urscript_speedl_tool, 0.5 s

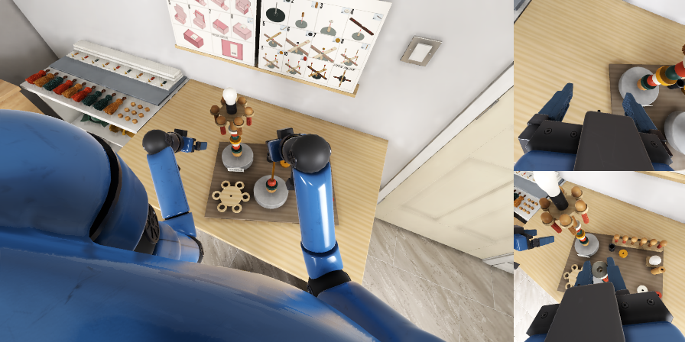R 56 500 406, -21 70 68, 96 0 29, 29. L -251 662 542, 15 77 62, 97 0 -24, 94. Base. Camera 830, 0 85 53, 100 0 0

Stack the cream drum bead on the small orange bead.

speedl(in_tool([-0.016, 0.000, 0.016, 0.00, 0.00, 0.00]), a=5) # right
rq_move(254) # right
speedl(in_tool([0.000, 0.000, 0.000, 0.00, 0.00, 0.00]), a=5) # left
rq_move(0) # left
set_base([0.000, 0.000, 0.000])
